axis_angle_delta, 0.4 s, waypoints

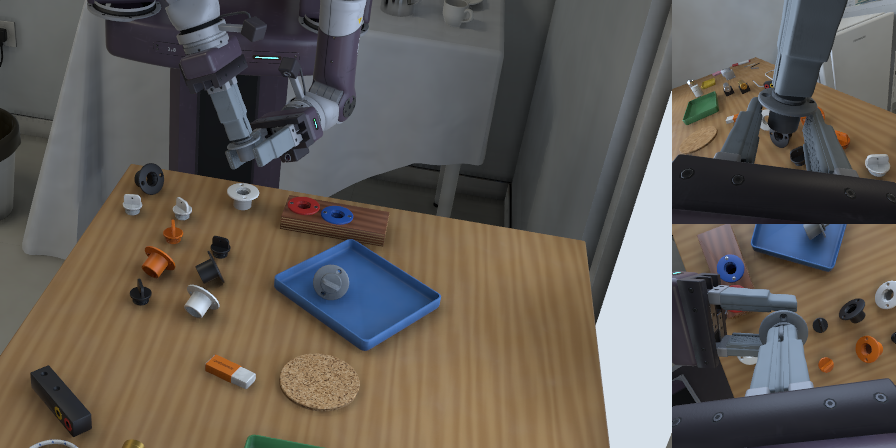R 517 32 171, 23 40 -89, 93 -37 8, 3. L 526 49 134, 82 -57 -4, -52 -73 -44, 42. Camera 1747 46 826, -83 10 -55, 5 99 11

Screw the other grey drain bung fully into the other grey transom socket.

right position: 0.0 0.0 0.0; rotation: -0.74 0.41 0.52 0.3; gripper: 0.0
left position: 0.0 0.0 0.0; gripper: 1.6
